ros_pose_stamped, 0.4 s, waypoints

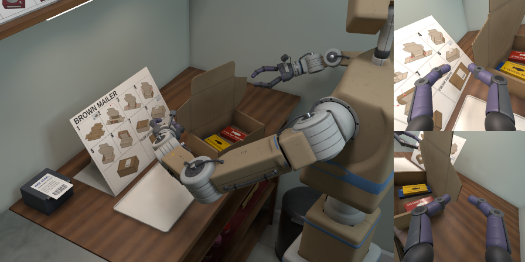R 540 -284 190, 70 65 -28, 71 -67 22, 34, tips 0 -25 146, 0 25 147. L 620 149 178, 66 -70 -27, -75 -62 -25, 34, tips 0 25 146, 0 -25 146. Base. Camera -279 1061 1058, 52 -62 -58, -77 -64 0
right_pose: {position: {x: 0.5400, y: -0.2840, z: 0.1901}, orientation: {x: -0.706, y: -0.375, z: -0.580, w: 0.155}}
right_gripper: {position: 0.0337}
right_thumb: {thumb_x: 0.0000, thumb_y: -0.0254, thumb_z: 0.1458}
right_index: {index_x: 0.0000, index_y: 0.0249, index_z: 0.1466}
left_pose: {position: {x: 0.6200, y: 0.1495, z: 0.1778}, orientation: {x: 0.685, y: -0.407, z: 0.582, w: 0.162}}
left_gripper: {position: 0.0336}
left_thumb: {thumb_x: 0.0000, thumb_y: 0.0252, thumb_z: 0.1457}
left_index: {index_x: 0.0000, index_y: -0.0250, index_z: 0.1464}
base: {forward: 0.0000, left: 0.0000, turn_left: 0.000}

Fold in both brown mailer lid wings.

right_pose: {position: {x: 0.5614, y: -0.2939, z: 0.1826}, orientation: {x: -0.715, y: -0.277, z: -0.599, w: 0.230}}
right_gripper: {position: 0.0340}
right_thumb: {thumb_x: 0.0000, thumb_y: -0.0255, thumb_z: 0.1459}
right_index: {index_x: 0.0000, index_y: 0.0252, index_z: 0.1466}
left_pose: {position: {x: 0.6206, y: 0.1272, z: 0.1819}, orientation: {x: 0.670, y: -0.371, z: 0.563, w: 0.310}}
left_thumb: {thumb_x: 0.0000, thumb_y: 0.0253, thumb_z: 0.1458}
left_index: {index_x: 0.0000, index_y: -0.0252, index_z: 0.1464}
base: {forward: 0.0000, left: 0.0001, turn_left: 0.000}
